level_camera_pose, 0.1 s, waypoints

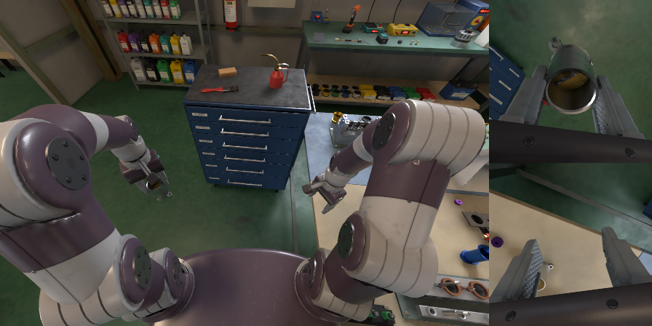R 275 633 313, 0 100 -1, -45 0 89, 66. L -281 510 310, -1 100 -1, -84 -1 -54, 50. Base. Head 0 52. Camera 1603, 0 79 61, 100 0 0
R569658328500600499455500589066 L430628328499600499416499446050 B500500500 E500500

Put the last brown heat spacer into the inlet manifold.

R569658328500600500456500590066 L430627328499600499416499446040 B658491468 E501500
